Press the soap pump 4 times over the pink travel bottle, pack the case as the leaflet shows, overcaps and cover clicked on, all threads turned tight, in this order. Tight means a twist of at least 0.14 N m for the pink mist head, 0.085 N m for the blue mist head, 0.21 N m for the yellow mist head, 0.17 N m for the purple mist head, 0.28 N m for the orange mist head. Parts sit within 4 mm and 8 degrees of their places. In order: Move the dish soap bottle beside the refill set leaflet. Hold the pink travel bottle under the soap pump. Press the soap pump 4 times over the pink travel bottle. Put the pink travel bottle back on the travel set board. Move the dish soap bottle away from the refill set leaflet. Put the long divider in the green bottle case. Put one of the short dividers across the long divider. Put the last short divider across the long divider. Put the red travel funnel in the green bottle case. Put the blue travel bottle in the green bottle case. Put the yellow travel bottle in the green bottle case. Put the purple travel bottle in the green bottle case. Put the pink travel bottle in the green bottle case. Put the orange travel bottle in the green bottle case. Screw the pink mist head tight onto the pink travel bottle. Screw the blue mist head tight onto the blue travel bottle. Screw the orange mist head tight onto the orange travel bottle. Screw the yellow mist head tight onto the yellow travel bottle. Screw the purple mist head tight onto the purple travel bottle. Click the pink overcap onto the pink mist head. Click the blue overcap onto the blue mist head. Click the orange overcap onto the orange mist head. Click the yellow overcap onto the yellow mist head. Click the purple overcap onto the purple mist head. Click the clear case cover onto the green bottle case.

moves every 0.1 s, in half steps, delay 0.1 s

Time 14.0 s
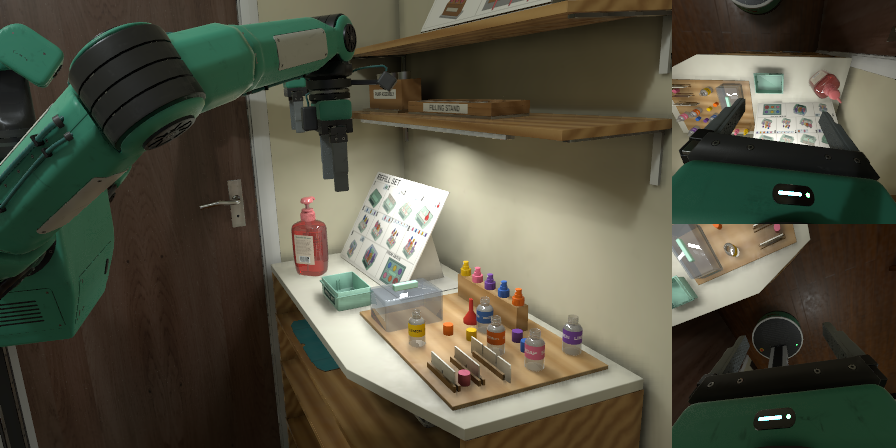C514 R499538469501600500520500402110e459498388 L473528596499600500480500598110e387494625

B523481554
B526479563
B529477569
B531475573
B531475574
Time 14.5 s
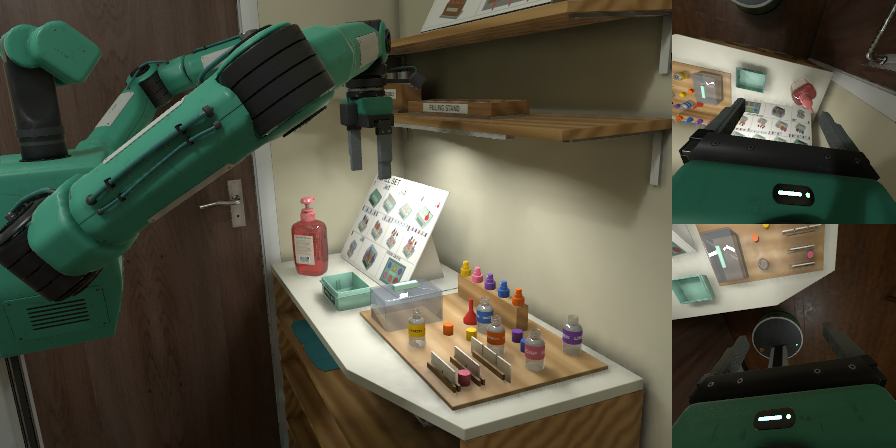C514 R515539496500600500542500409110e496498409 L461528614499600500458500591110e368494622

B530476573
R496498497 B529477569
B527478564
B523481556
B519484545
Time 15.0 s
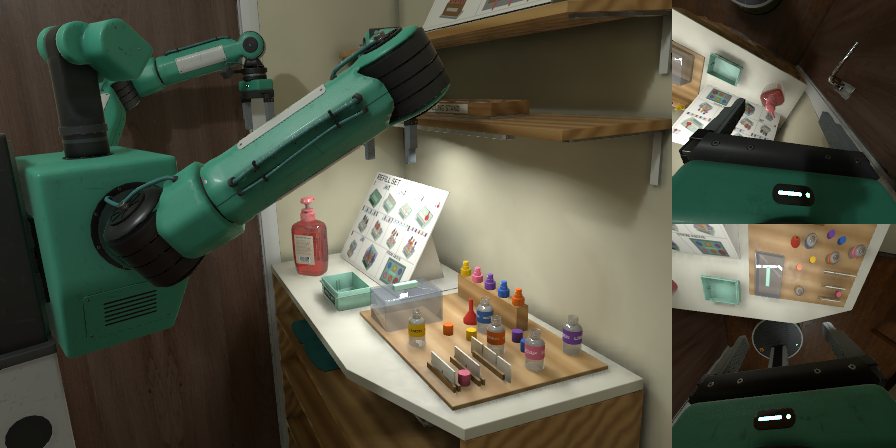C514 R525539531500600500564500423110e528498441 L442528630499600500436500577110e350494615

B514488534
B509492522
B503497509
hold
hold
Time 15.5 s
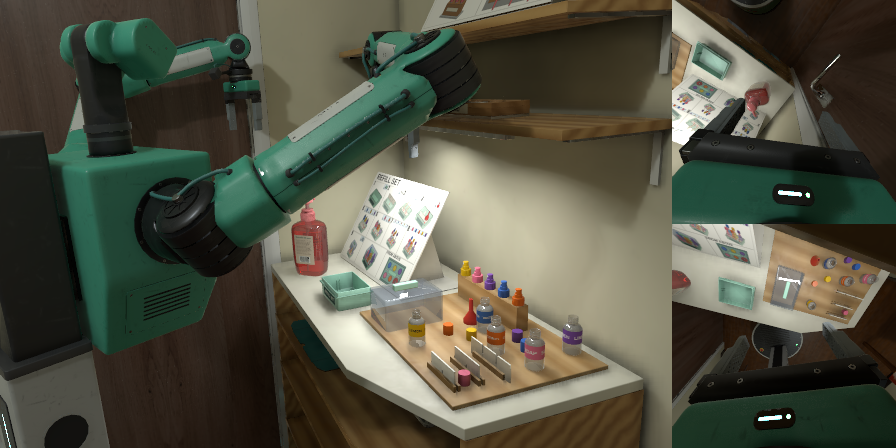C514 R526539543500600500571500429110e535498451 L434528634499600499429500570110e346494612

hold
hold
R505512485502502498460 L508506499500512500460
R508522469505506493460 L513512498500528500460
R515536450508512489460 L521518498500546500469
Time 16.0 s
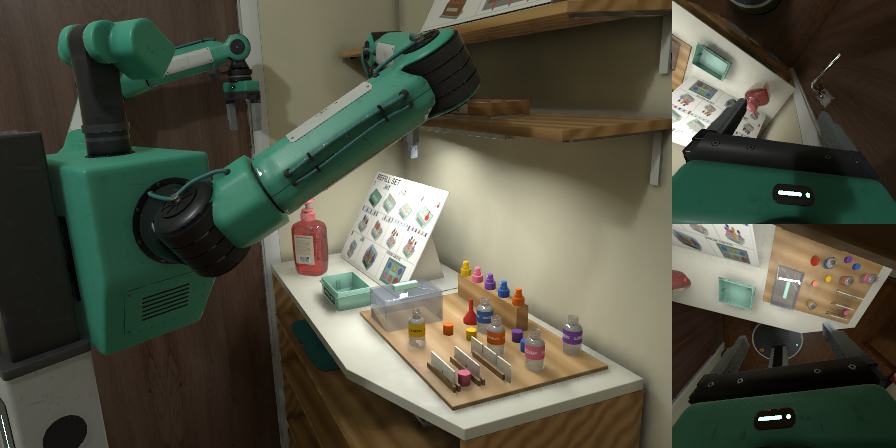C514 R527541541502600501570500428095e537499447 L435529635499600499434500575084e347495613

R522552435510516488460 L529526499502560500500e530514514
R528564422511516484500 L537534499502572500500e534516514
R530570414511518482500 L541538499500580500500e538520515
R534572415513520482500 L540540501500582498500e540522515
R539572418513518484500 L540540503500582498500e538526515
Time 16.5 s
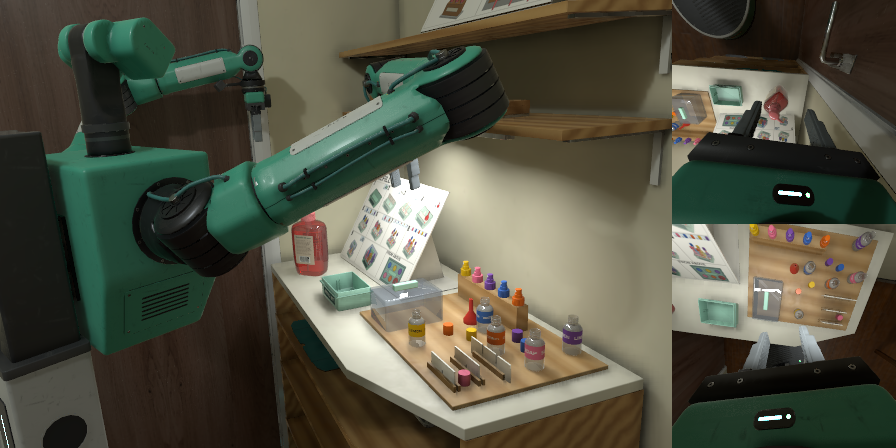C514 R534557522517598510558498418044e540510421 L444538635499600500493500600064e355500616

R544572423511518484500 L540540503500582498500e540526515
R552574428509518483500 L540540503502584500500e540526513
R559574431510520479500 L538540503502584500500e540526513
R565572432508522477500 L538540503500582500500e541526511
R566570437509522475500 L540538503500582498500e541526509
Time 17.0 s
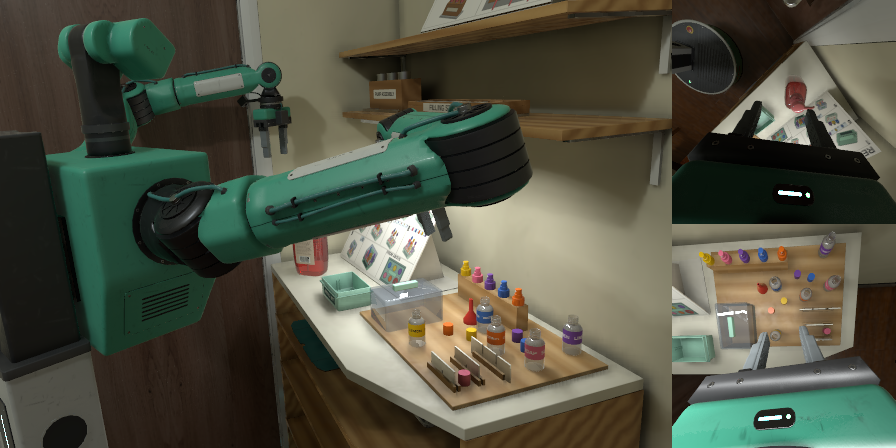C514 R549578502537592516541499409044e538527398 L456550636499600500567500575064e366506620

R570570439507522475500 L538540503500582498500e541530509
R575568444507522475500 L538540503500582498500e543528508
R577568447506520477500e488552465 L540540503500584500500e544526504
R570560452506518479500 L540540503502584500500e544528504
R560550460505516483500 L536540502502580498500e542532505
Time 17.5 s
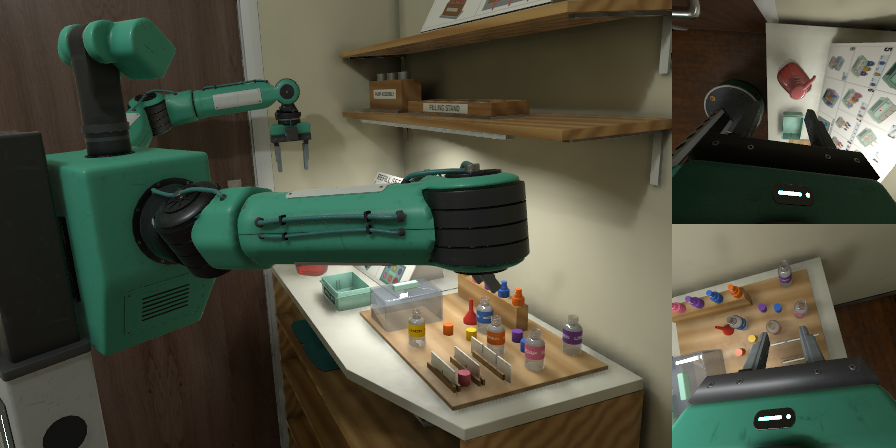C514 R570598486558580512522499402044e533540386 L467561637499600500600501505064e377514622

R541534473504510487500 L528538501500570498500e536524502
R526520482502506490500 L520536502500554498500
R512508492 L512534502500530498500
L504530501500510500500
L500518500
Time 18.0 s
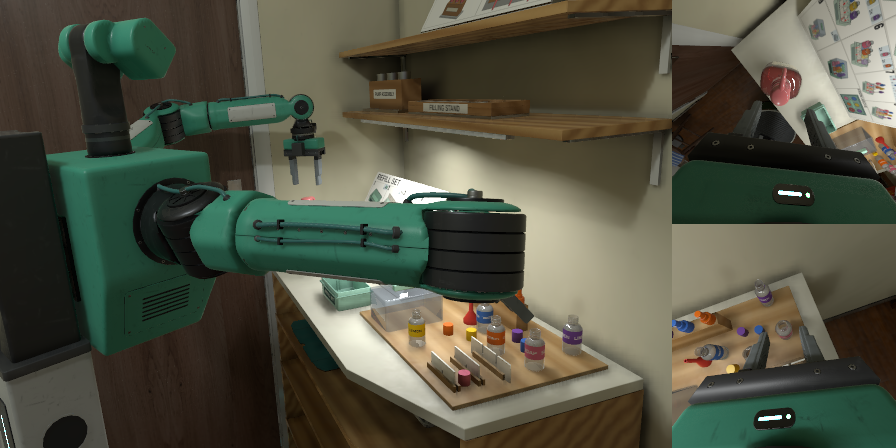C514 R579605481566575510515500401044e532543385 L474571638500600500590500457064e382520623

hold
L496498499
hold
hold
hold
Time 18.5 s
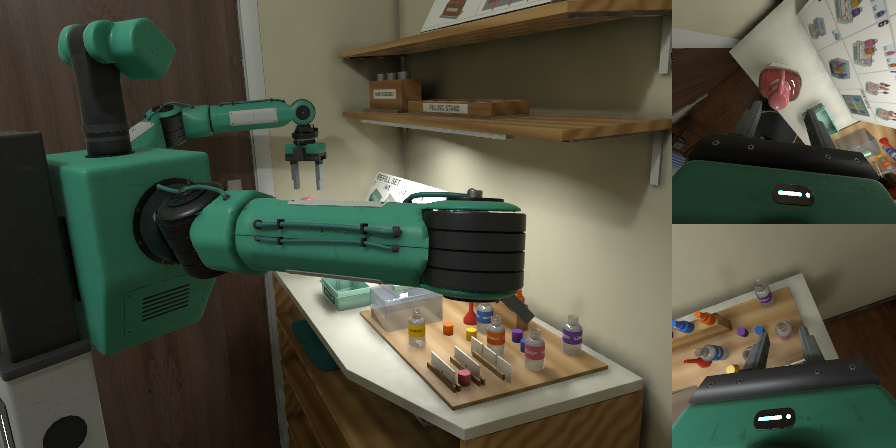C514 R579605481566575510515500401044e533543385 L475573638500600500590500457064e382520623

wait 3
R496496501 L494498501
hold
R498498502 L496500501
hold
R498498500
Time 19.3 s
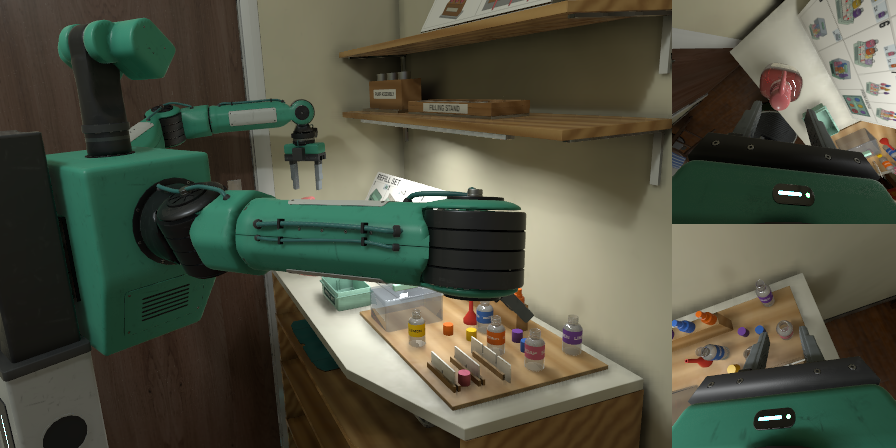C514 R578605482566575510515500401044e533543385 L474573638500600500590500457064e382520623

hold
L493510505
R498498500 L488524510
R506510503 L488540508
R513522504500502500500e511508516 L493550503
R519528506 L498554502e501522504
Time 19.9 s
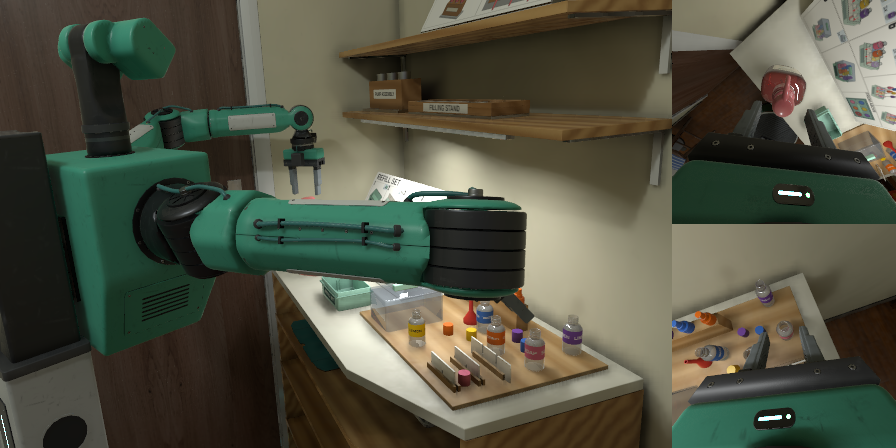C514 R580607482566575510515500401044e534543387 L473580639500600500590500457064e380524624

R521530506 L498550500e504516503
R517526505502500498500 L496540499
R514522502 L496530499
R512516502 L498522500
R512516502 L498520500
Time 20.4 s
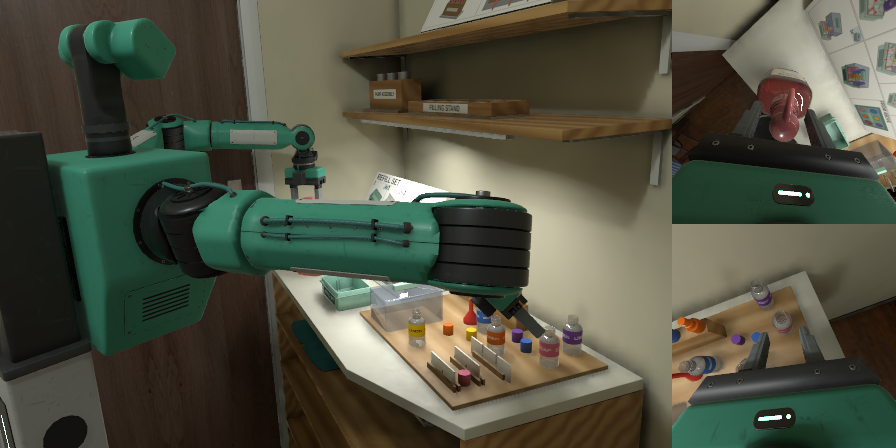C514 R585614483566574510514501401044e536544390 L473592640500600500590500457064e381528625

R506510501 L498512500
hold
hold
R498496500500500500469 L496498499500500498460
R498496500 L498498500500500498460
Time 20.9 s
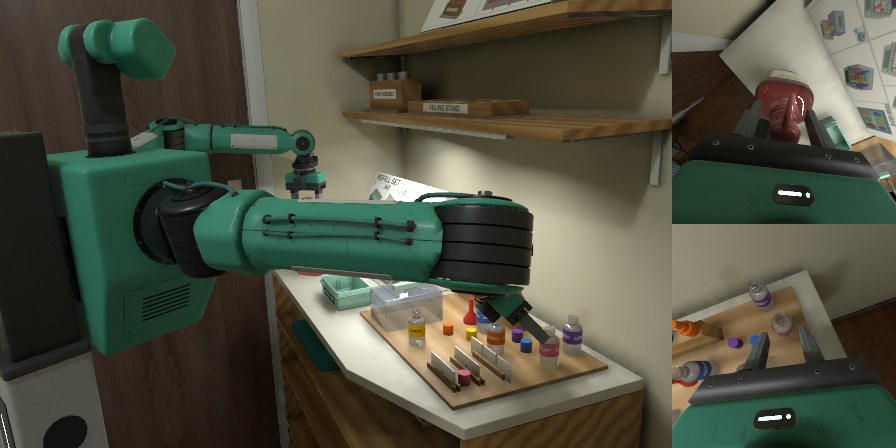C514 R586617484566574510514501401044e536544391 L473594640500600500590500457062e380529625

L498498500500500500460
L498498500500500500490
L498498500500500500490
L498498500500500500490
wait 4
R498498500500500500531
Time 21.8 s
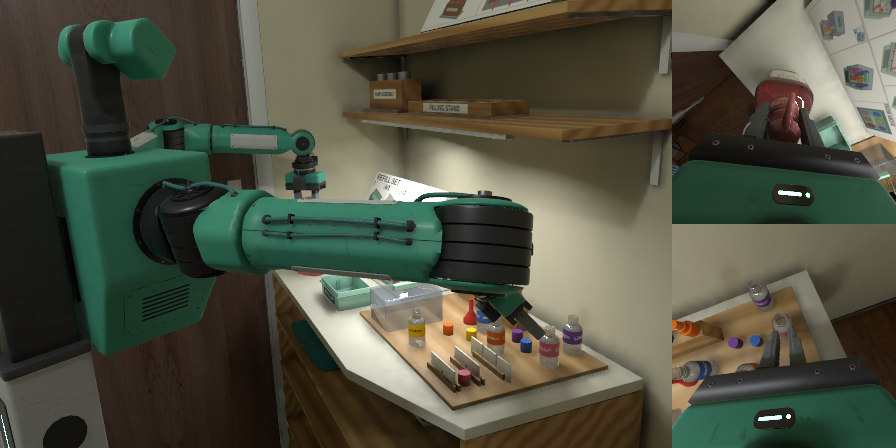C514 R587616484566574510514501401013e536544391 L473594640500600500590500457042e381529625

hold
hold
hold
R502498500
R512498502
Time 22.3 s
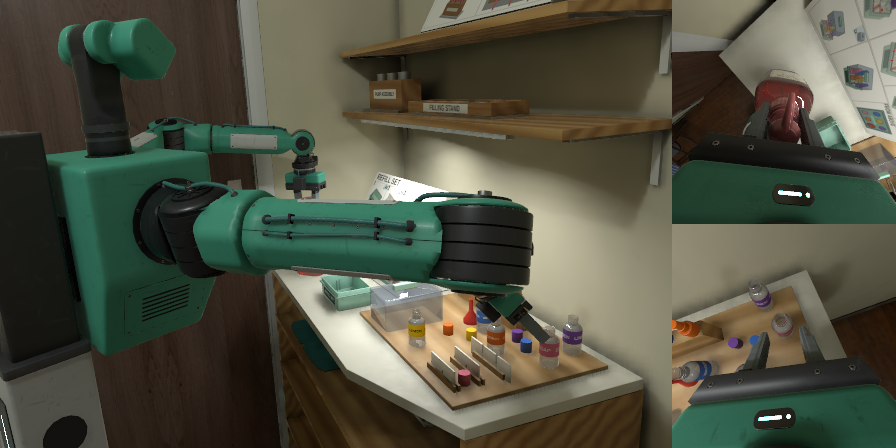C514 R587617484566574510514501401044e536544391 L473594640500600500590500457042e381529625

R517496505498500498500
R519496506
R520498504500498500500
R518498503
R514498502
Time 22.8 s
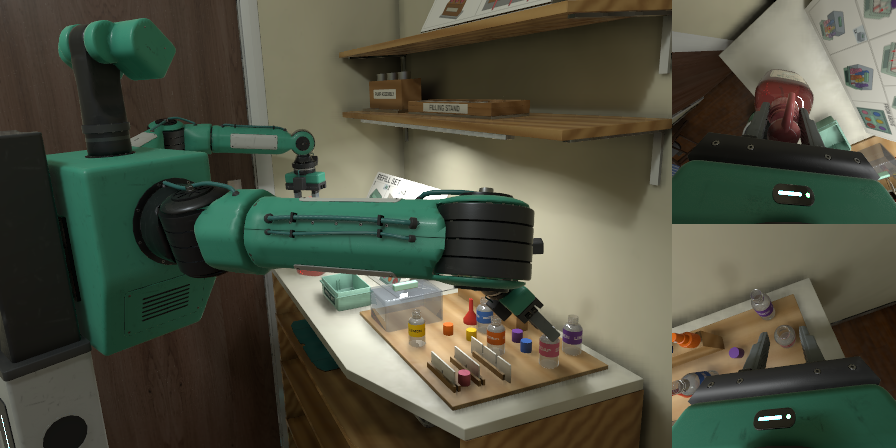C514 R593616485566574510515500401044e537544393 L473594640500600500590500457042e381529625

hold
hold
R498496500500500500469
hold
hold
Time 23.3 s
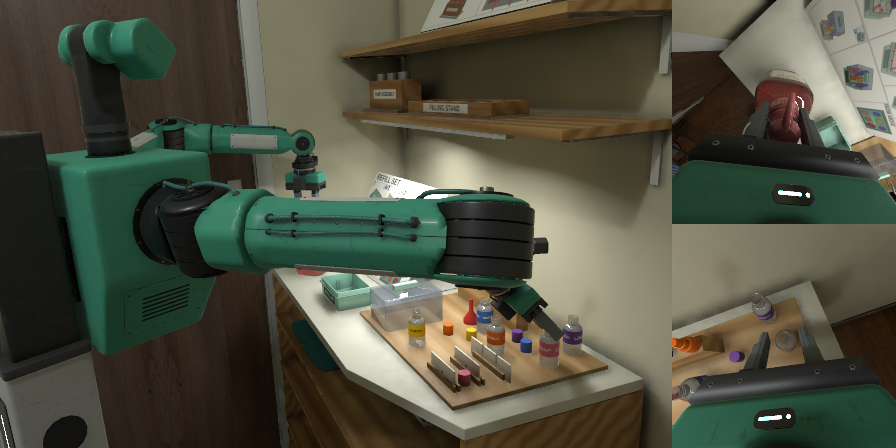C514 R594616485566574510515500401021e538544393 L473594640500600500590500457042e381529625

R498498500
hold
hold
R498498500500500500493 L498482498500498500500
R498498500500500500504 L501470496500494500500
L508468491500476498500
